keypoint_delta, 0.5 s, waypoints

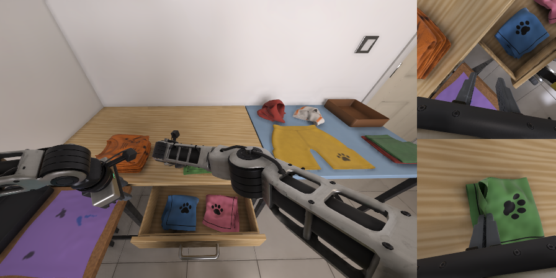R -97 503 418, 24 82 52, 94 -33 9, 2. L -259 407 214, 0 96 27, 52 23 -82, 36. Base. Head 0 42. Camera 1330, 0 67 74, 100 0 0

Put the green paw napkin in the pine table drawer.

R504494500470508498512497502 L500500500 B500500500 E500500
